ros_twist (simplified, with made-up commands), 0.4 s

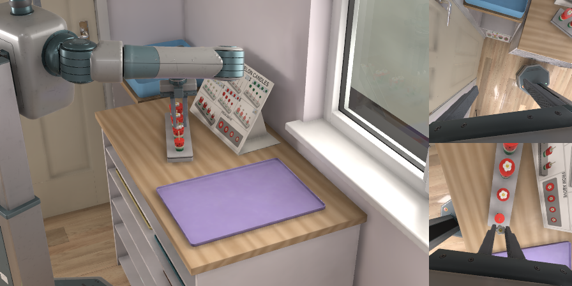R 514 -165 146, 0 0 -100, 75 -66 0, 26. L 385 547 434, 0 0 -100, 0 -100 0, 128. Base. Camera -868 -1659 1238, 63 60 -50, 69 -73 -1

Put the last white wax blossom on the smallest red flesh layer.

right_twist: {linear: {x: -0.003, y: 0.007, z: -0.013}, angular: {x: 0.00, y: 0.00, z: 0.00}}
right_gripper: {position: 0.019}
left_twist: {linear: {x: 0.000, y: 0.000, z: 0.000}, angular: {x: 0.00, y: 0.00, z: 0.00}}
left_gripper: {position: 0.128}
cmd_vel: {linear: {x: 0.000, y: 0.000}, angular: {z: 0.000}}
